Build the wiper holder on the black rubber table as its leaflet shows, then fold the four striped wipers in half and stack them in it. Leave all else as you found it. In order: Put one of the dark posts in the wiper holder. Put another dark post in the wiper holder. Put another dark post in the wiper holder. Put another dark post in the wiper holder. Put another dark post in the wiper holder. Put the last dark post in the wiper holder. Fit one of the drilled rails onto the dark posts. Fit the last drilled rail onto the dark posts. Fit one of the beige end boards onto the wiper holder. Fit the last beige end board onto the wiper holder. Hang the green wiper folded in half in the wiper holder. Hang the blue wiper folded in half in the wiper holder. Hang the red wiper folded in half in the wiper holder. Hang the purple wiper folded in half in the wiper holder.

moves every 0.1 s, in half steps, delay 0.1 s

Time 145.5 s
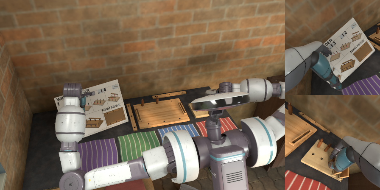C539 R617796584500600500478500598011t522541653i530572655m506572655e735726528 L412750529500600501522501403119t521514652i530370654m506370654e422765414

Rt500502499i500498499m500499499
Rt500508498i500497498m500498499
Rt501512497i500496498m500497499
Rt501509498i500496499
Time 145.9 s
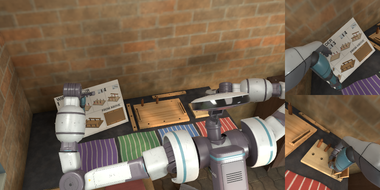C539 R617796584500600500478500598009t522541653i530569654m506571654e735726528 L412750529500600501522501403119t521514652i530370654m506370654e422765414

Rm501496499
Rt500507498
hold
Ri499496498m500496498
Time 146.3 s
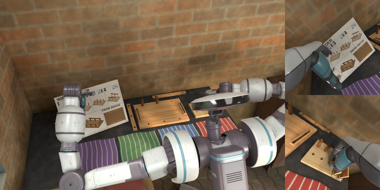C539 R617796584500600500478500597007t522543653i530569655m506571655e735726528 L412750529500600501522501403119t521514652i530370654m506370654e422765414

hold
hold
R500490500
R498478500
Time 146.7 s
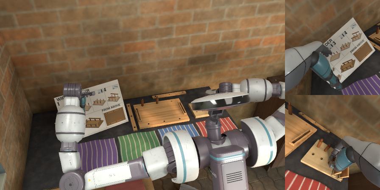C539 R617796584500600500478500597007t522542653i530569654m506571655e735726528 L412750529500600501522501403119t521514652i530370654m506370654e422765414

R496462499500498500500
R490456498
R471458493
R449466490e464466539
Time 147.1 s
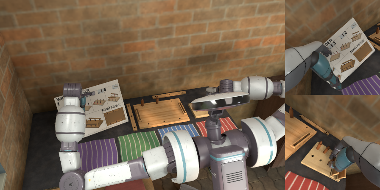C539 R616790584500600500477500597007t522542653i530569654m506571655e735725528 L412750529500600501522501403119t521514652i530370654m506370654e422765414

R435474489e449466552
R429476490e444464555
R428486493e437474557
R426492501e431474558
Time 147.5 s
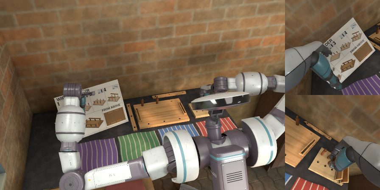C539 R604784582500600500477500597007t522542653i530569654m506571655e725718537 L412750529500600501522501403119t521514652i530370654m506370654e422765414

R426496508e430478556
R425496511e431480552
R427498514e427486549
R428500520e430488545
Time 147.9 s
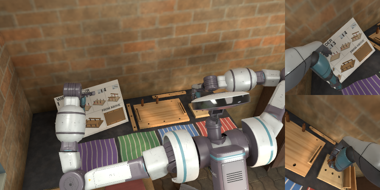C539 R587782583500600500477500597007t522542653i530569654m506571655e707713551 L412750529500600500522500403119t521514652i530370654m506370654e422765414

R433504532e433492540
R441508542e443498534
R444510549t501509498i500495499m501496498e443504532
R444508549t501510497m501495498e442502530
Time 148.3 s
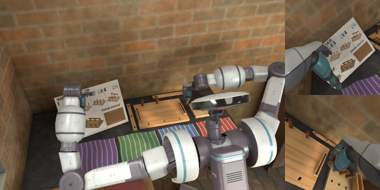C539 R576783588501600500477500597007t522542653i530569654m506571655e697712557 L412750529500600500522500403119t521514652i530370654m506370654e422765414

R444510549t501511497i500494498e442502528
R444508549e443504526
R443508550e445506524
R444510549m500494497e443510524
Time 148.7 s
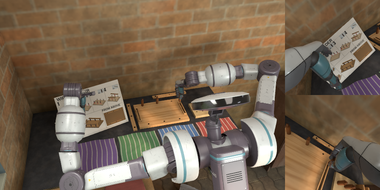C539 R564785598501600500477501597007t522543653i530569654m506571655e685712562 L412750529500600501522501403119t521514652i530370654m506370654e422765414

R454518539e450510519
R465520527
R478524513
R488522506t501509497i499495498m500495498
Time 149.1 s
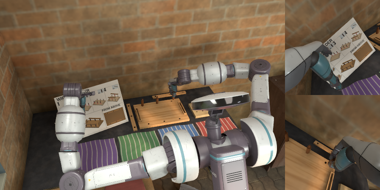C539 R554788606501600499477501597007t522543653i530569654m506571654e675714566 L412750529500600501522501403119t521514652i530370654m506370654e422765414

R496516501t501507498i499497499m500496498
hold
R500500498i500496499
Rt500507498
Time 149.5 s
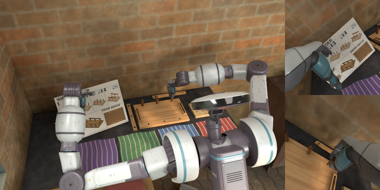C539 R553791607500600500477500597007t522543653i529570654m505571654e673716567 L412750529500600501522501403119t521514652i530370654m506370654e422765414

hold
R500500502
R498502501
R496504501
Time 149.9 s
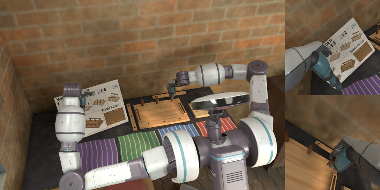C539 R553791607500600500477500597007t522543653i530570655m505571654e673716567 L412750529500600501522501403119t521514652i530370654m506370654e422765414

R496508501
R498508500
R500510500
R500510500
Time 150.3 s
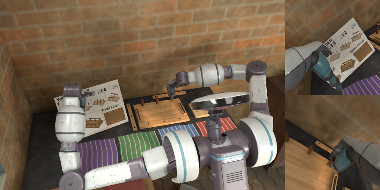C539 R552792607500600500477500597007t522543653i530570655m505571654e673717568 L412750529500600501522501403119t521514652i530370654m506370654e422765414

R500510500
R500510500
R500510500
R500510500
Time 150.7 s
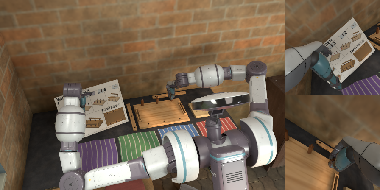C539 R552795607500600500477500597007t522543653i530570655m505571654e673718568 L412750529500600501522501403119t521514652i530370654m506370654e422765414

R500508500e502496500
R500506500
R500504500
R500508500
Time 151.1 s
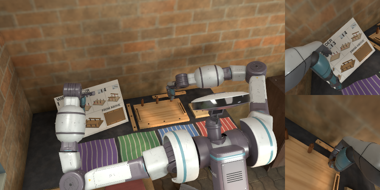C539 R552796607500600500477500597007t522543653i530569655m505571654e672718568 L412750529500600501522501403119t521514652i530370654m506370654e422765414

Rt500508497i500495498
R500500500t500510497i500494498m501495498
hold
hold
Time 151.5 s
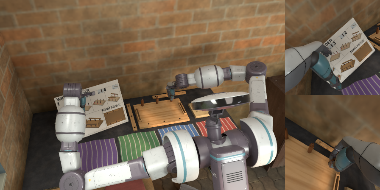C539 R552796607500600500477500597006t522543653i530569654m505571654e672718568 L412750529500600501522501403119t521514652i530370654m506370654e422765414

Ri499495498
hold
hold
Rt500506499i500497499m500497499
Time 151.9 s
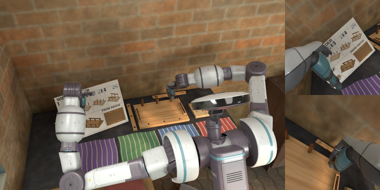C539 R552796607500600500477500597007t522543653i530569654m506571654e672718568 L412750529500600501522501403119t521514652i530370654m506370654e422765414

Rt500501500i500499500m500499500
Rt500499500i500501500m500501500
hold
Rt500499500i500501500m500501500
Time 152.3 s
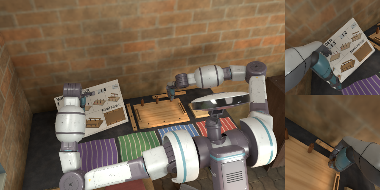C539 R552796607500600500477500597009t522541653i530570654m505572654e672718568 L412750529500600501522501403119t521514652i530370654m506370654e422765414

Ri500501500m500501500
Rt500496500i500504500m500505500
Rt500491500i500512500m500511500
Rt500491500i500513500m500512500
Rt500494500i500509500m500507500
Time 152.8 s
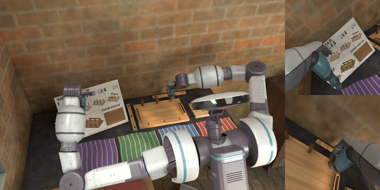C539 R552796607500600500477500597022t522535653i530577654m505579654e672718568 L412750529500600501522501403119t521514652i530370654m506370654e422765414

Rt500499500
Rm500499500
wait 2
R502490500
R502480500
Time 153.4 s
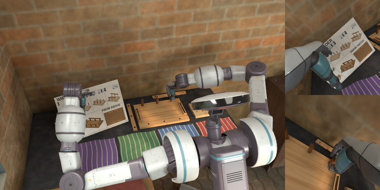C539 R552796607500600500477500597030t522533653i530583654m505583654e672718568 L412750529500600501522501403119t521514652i530370654m506370654e422765414

R500464500
R500456498
R512448494500502502500e515470489
R525450489
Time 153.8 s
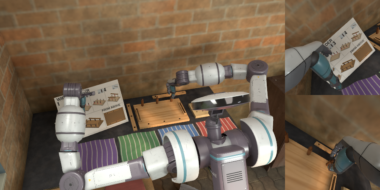C539 R552789607500600500477500597030t522533653i530583654m505583654e673716567 L412750529500600501522501403119t521514652i530370654m506370654e422765414

R539454484
R550466481
R557476476
R559488475e557492474
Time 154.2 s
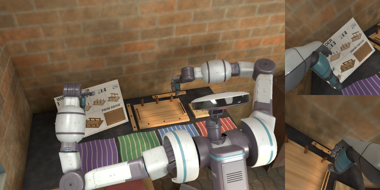C539 R562780603499600500478500598030t522533653i530583654m505583654e684711563 L412750529500600501522501403119t521514652i530370654m506370654e422765414

R562496473
R562500473
R564504474
R564504474
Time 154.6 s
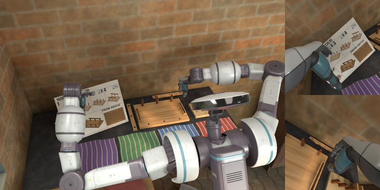C539 R573779598499600500478499598030t522533653i530583654m505583654e693711558 L412750529500600501522501403119t521514652i530370654m506370654e422765414

R562504473e559506466
R560504473e558502464
R557510474
R552518479
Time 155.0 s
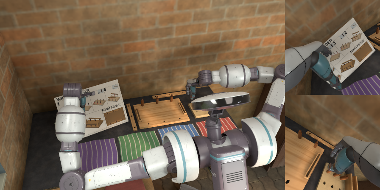C539 R586780593499600500478499598030t522533653i530583654m505583654e706713552 L412750529500600501522501403119t521514652i530370654m506370654e422765414

R535538490
R519554498
R506560501e501522504
R502554500
